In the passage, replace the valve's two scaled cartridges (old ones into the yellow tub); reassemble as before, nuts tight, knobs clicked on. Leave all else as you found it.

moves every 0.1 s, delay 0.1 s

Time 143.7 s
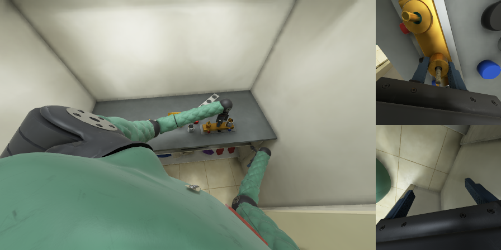C556 R641779338500600500578500562110e564675249 L560707391500600500532500595039e442660345 E534555

hold
hold
L499499498500501500515
hold
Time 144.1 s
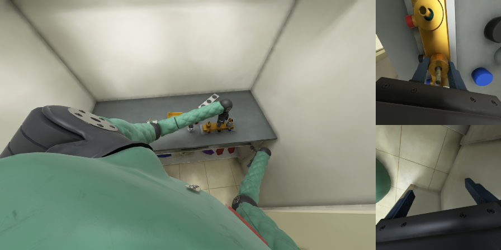C556 R641779338500600500578500562110e564675249 L560707391500600500527500596048e443661344 E534555

hold
L501498499
L501498499500504500500
L501498498500522500500e500488516
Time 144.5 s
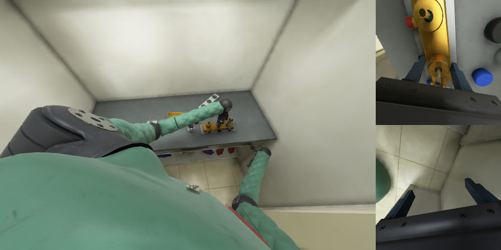C556 R641779338500600500578500562110e564675249 L560707391500600500529500596054e443661345 E534555

L501498498500541500500
L500498500500551500500
L499499499500553500500e496476529
L500498499500552500500
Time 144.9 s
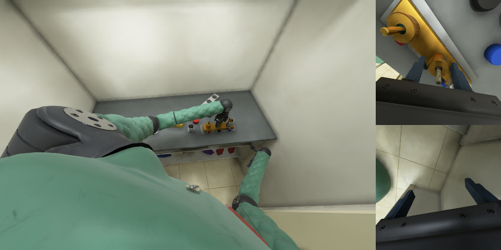C556 R641779338500600500578500562110e564675249 L560707391500600500577500564054e440654353 E534555

L500498499500553500500
L500498498499552500500
L500498499499552500500e502478522
L500498499500552500500
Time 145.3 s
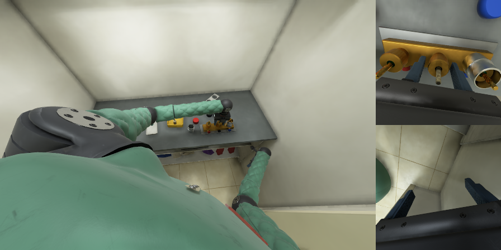C556 R641779338500600500578500562110e564675248 L560707391499600500598500482054e437642365 E534555

L500498499500552500500
L500498499500553500500
L500498499500552500500e505479518
L501498498500552500500
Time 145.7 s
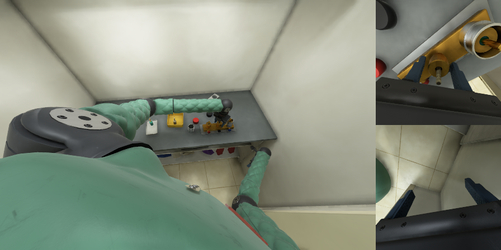C556 R641778338500600500578500562110e564675248 L560707391500600500558501419054e437633373 E534555

L501497499500553500500
L500498499499553500500
L500498499500552500500
L500498498500553500500
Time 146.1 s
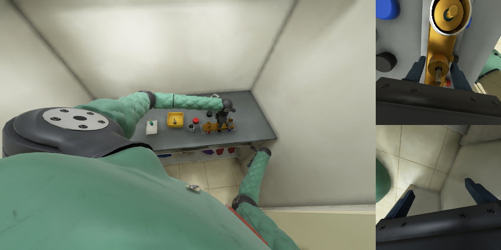C556 R641778338500600500578500562110e564675248 L560707391500600500493500400054e437627377 E534555

L500498498500552500500e509482512
L500498499500553500500
L500498499500551500500
L500499499500552500500
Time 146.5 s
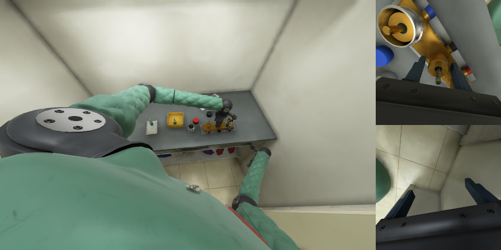C556 R641779338500600500578500562110e564675248 L560707391500600500425500433054e438620382 E534555

L501498499500553500500
L500498499500553500500e511484510
L500498498500552500500
L500498499501552500500
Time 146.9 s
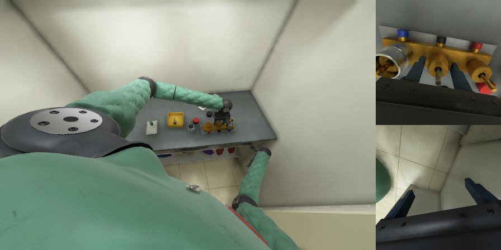C556 R641779338500600500578500562110e564675248 L560707391500600500401500515054e440611387 E534555

L501498498500548500500
L501497499500530500500
L500498498
hold
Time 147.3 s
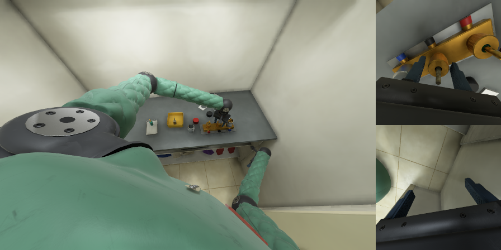C556 R641779338500600500578500562110e564675248 L560707391501600500418500558054e441607389 E534555

hold
L500498499500500500460
L501499499500500500460
L501499499500500500460
L500498498500500500460
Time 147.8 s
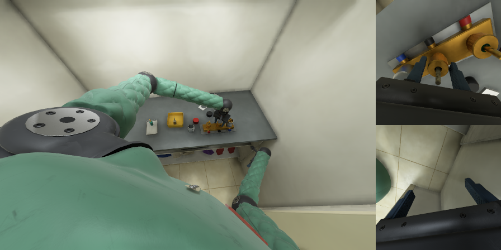C556 R641779338500600500578500562110e564675248 L560707391501600500418500558040e441607389 E534555

L500498498500500500490
L500498498500500500490
L500498498500496500490
L500498498500478500500
L500498498500459500500
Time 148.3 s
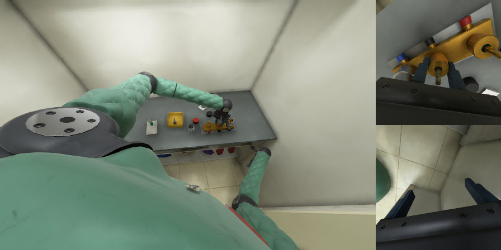C556 R641779337500600500578500562110e564675248 L560707390501600500415500553039e441609388 E534555

L500498498500449500500e502514493
L500498498500448500500
L500498498500447500500
L500498498500448500500
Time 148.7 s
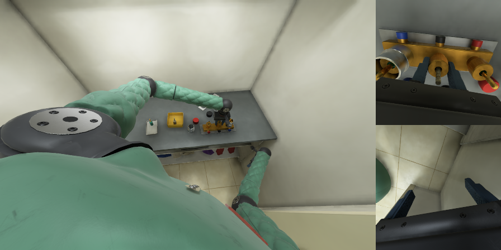C556 R641779337500600500578500562110e564675248 L560707390500600500402500483039e439615385 E534555

L500498498500447500500
L500498498500448500500
L500498498500446500500e503517490
L500498498500447500500
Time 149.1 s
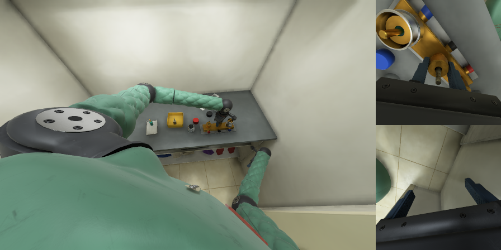C556 R641779337500600500578500562110e564675248 L560707390500600500441500419039e438622381 E534555

L500498498500446500500
L500498498500447500500
L500498498500446500500
L500498498500447500500e504519487
